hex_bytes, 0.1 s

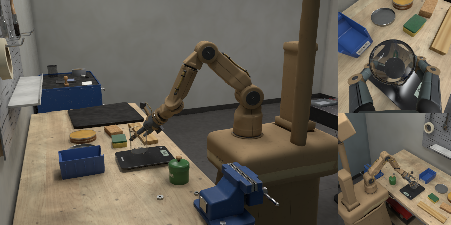R -130 468 1263, -62 67 41, 55 0 84, 63, tips 0 -42 123, 10 35 123, -10 36 123. Camera 580, -1 29 96, 100 2 0

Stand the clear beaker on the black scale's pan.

7C68008298008008008B8800800800800800800800800800
